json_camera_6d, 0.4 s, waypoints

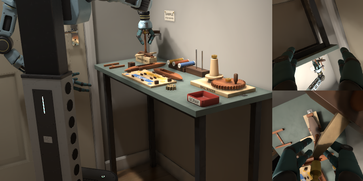R 60 -298 2303, 5 96 29, 98 -9 15, 28, tips 19 -22 131, 19 22 131, -19 22 131, -19 -22 131. L -314 -50 2195, 72 -3 69, -60 -53 60, 112, tips 19 66 131, 19 -66 131, -19 -66 131, -19 66 131. Base. Camera 1307, -5 -96 -29
{"right": {"position": [0.060, -0.298, 2.303], "rotation": [-0.168, -0.278, 0.946, 0.985, -0.092, 0.148], "gripper": 0.028, "thumb": [0.019, -0.022, 0.131], "index": [0.019, 0.022, 0.131], "middle": [-0.019, 0.022, 0.131], "ring": [-0.019, -0.022, 0.131]}, "left": {"position": [-0.314, -0.050, 2.195], "rotation": [-0.347, 0.849, 0.397, -0.601, -0.527, 0.601], "gripper": 0.112, "thumb": [0.019, 0.066, 0.131], "index": [0.019, -0.066, 0.131], "middle": [-0.019, -0.066, 0.131], "ring": [-0.019, 0.066, 0.131]}, "base": [0.000, 0.000, 0.000]}

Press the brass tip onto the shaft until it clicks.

{"right": {"position": [0.060, -0.292, 2.307], "rotation": [-0.169, -0.277, 0.946, 0.985, -0.093, 0.148], "gripper": 0.028, "thumb": [0.019, -0.022, 0.131], "index": [0.019, 0.022, 0.131], "middle": [-0.019, 0.022, 0.131], "ring": [-0.019, -0.022, 0.131]}, "left": {"position": [-0.314, -0.050, 2.195], "rotation": [-0.348, 0.849, 0.398, -0.601, -0.527, 0.601], "gripper": 0.112, "thumb": [0.019, 0.066, 0.131], "index": [0.019, -0.066, 0.131], "middle": [-0.019, -0.066, 0.131], "ring": [-0.019, 0.066, 0.131]}, "base": [0.000, 0.000, 0.000]}
